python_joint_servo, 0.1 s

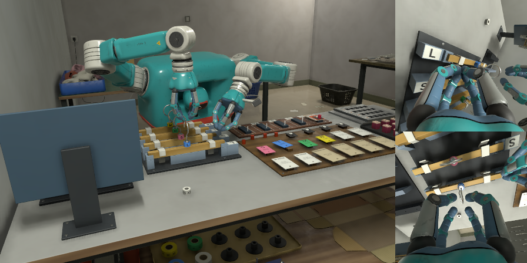R joints 110 62 -81 81 110 -98 24, 532 -269 978, 1 0 -100, 94 33 1, 26, tips 0 -20 123, 20 0 123, 0 20 123, -20 0 123. L joints 95 20 -62 74 -94 55 45, 536 -152 916, 21 -68 -71, 82 -27 50, 2, tips 0 7 124, 8 0 122, 0 -8 122, -8 0 123. Torso joints 284. Base. Camera 1358 -677 1241, -83 45 -33, 49 87 -4
right.servo_j([1.922, 1.090, -1.419, 1.415, 1.920, -1.716, 0.411])
right.gripper.move(0.026)
right.move_thumb(0.000, -0.020, 0.123)
right.move_index(0.020, 0.000, 0.123)
right.move_middle(0.000, 0.020, 0.123)
right.move_ring(-0.020, 0.000, 0.123)
left.servo_j([1.654, 0.349, -1.077, 1.299, -1.637, 0.964, 0.780])
left.gripper.move(0.002)
left.move_thumb(0.000, 0.007, 0.124)
left.move_index(0.008, 0.000, 0.122)
left.move_middle(0.000, -0.008, 0.122)
left.move_ring(-0.008, 0.000, 0.123)
torso.move(0.284)
base.move(0.000, 0.000, 0.000)

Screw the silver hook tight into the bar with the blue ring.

right.servo_j([1.886, 1.092, -1.387, 1.432, 1.898, -1.714, 0.189])
right.move_thumb(0.000, -0.020, 0.124)
right.move_index(0.020, 0.000, 0.124)
right.move_middle(0.000, 0.020, 0.124)
right.move_ring(-0.019, 0.000, 0.123)
left.gripper.move(0.000)
left.move_thumb(0.000, 0.004, 0.122)
left.move_index(0.006, 0.000, 0.121)
left.move_middle(0.000, -0.005, 0.120)
left.move_ring(-0.003, 0.000, 0.120)
